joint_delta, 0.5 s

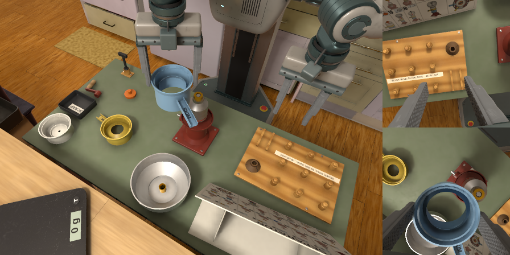R joints 116 11 -102 85 -64 87 39, 601 14 290, 0 -1 -100, -52 85 -1, 106. L joints 121 56 -108 117 108 -90 59, 511 311 246, 0 0 -100, 1 -100 0, 63. Torso joints 530. Base. Camera 970 275 716, -51 -28 -82, -50 87 2

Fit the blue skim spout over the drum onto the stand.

R499480542556495501339494 B500500500
